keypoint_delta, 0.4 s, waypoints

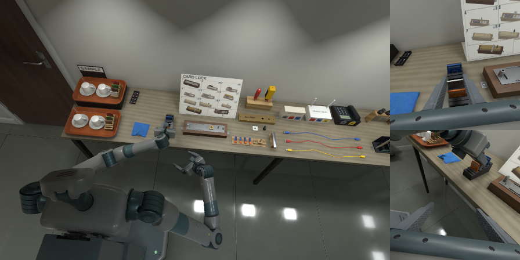R 2 1381 556, -50 66 56, 74 0 67, 118. L -105 1352 800, 6 57 82, 100 0 -7, 45. Base. Camera 1427, 5 87 49, 100 -6 0

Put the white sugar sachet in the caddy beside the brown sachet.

R500500500 L499492501495500500504500499 B500500500
